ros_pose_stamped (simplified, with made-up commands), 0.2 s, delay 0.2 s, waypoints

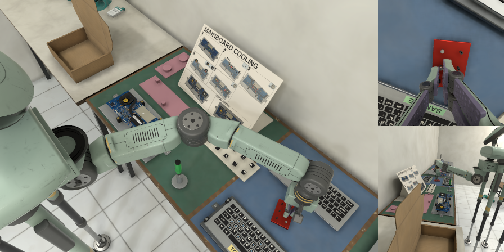R 694 -479 36, 0 0 -100, -44 90 0, 5. Base. Camera 223 -519 974, 38 45 -81, 77 -64 0
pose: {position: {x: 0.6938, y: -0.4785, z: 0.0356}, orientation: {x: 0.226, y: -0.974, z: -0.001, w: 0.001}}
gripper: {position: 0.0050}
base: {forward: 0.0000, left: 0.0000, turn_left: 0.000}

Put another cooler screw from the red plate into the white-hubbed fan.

pose: {position: {x: 0.6927, y: -0.4707, z: 0.0621}, orientation: {x: 0.226, y: -0.974, z: 0.000, w: 0.001}}
gripper: {position: 0.0030}
base: {forward: 0.0001, left: 0.0003, turn_left: 0.000}
